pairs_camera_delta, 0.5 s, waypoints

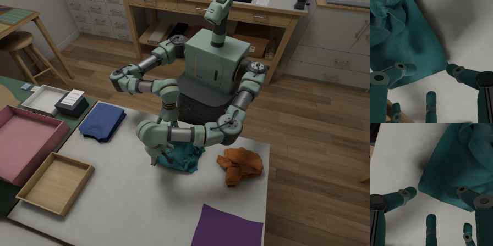R -76 33 940, -5 71 70, -29 66 -69, 55, tips 0 -35 147, 31 18 147, -30 18 147. L -113 138 866, 3 44 90, -30 86 -41, 55, tips 0 36 147, 31 -18 147, -31 -18 147. Base. Camera 863, 0 -59 -81

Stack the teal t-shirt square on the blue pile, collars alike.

R: position x=-8 y=-1 z=+2 rotation rx=-0.5 ry=+0.9 rz=-0.6 grip=+1 thumb thumb_x=+0 thumb_y=+0 thumb_z=+0 index index_x=+0 index_y=+0 index_z=+0 middle middle_x=+0 middle_y=+0 middle_z=+0 | L: position x=-7 y=-1 z=+1 rotation rx=-0.5 ry=+0.9 rz=-0.6 grip=+1 thumb thumb_x=+0 thumb_y=+0 thumb_z=+0 index index_x=-1 index_y=+1 index_z=+0 middle middle_x=+0 middle_y=+0 middle_z=+0 | base forward=+0 left=+0 turn_left=+0.0
